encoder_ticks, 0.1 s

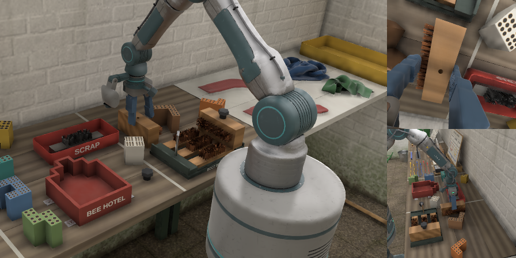R joints -6 44 100 1 36 2, 594 56 72, 0 1 -100, -5 100 1, 63. Torso joints 247. Base. Camera -560 900 843, 62 -62 -48, -66 -75 11
1985,2544,3184,2054,2463,2074,63,247,0,0,2048

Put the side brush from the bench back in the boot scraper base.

1985,2545,3183,2054,2463,2074,35,247,0,0,2048
